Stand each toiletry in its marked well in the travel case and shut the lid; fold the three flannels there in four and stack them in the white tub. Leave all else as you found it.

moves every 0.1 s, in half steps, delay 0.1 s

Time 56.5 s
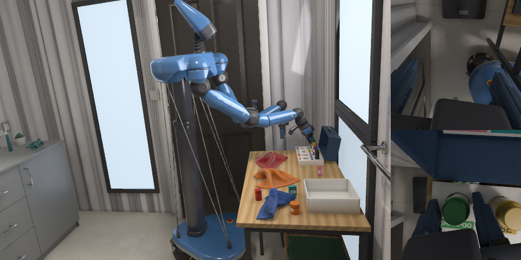C515 R670665721542591500501500400042e569606698 L644672804500600500467500406094e569634787

R489452500
R479444495
R454452485
R431468475
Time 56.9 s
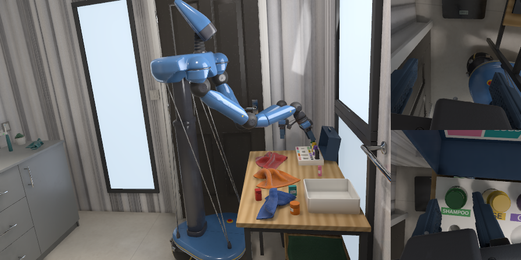C515 R666654720542591501501500400042e566609698 L644672804500600500467500406094e569634787

R423482458
R423492443
R429500428
R433506418
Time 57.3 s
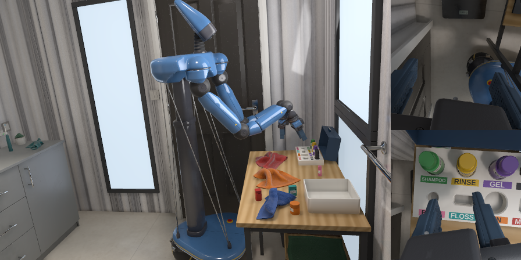C515 R649650710542591501501500400042e553622692 L644672804500600500467500406094e569634787

R436508415
R437506412498498501503
R437506412
R436506413
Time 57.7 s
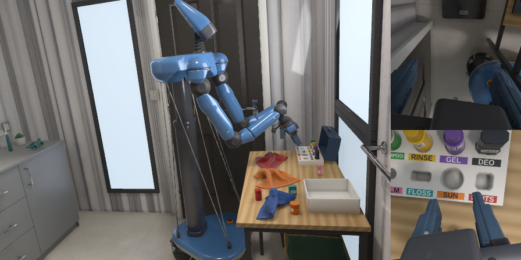C515 R635651692542591501502500400042e540631684 L644672804500600500467500406094e569634787

R436506413
R437506412
R438506414
R436506415
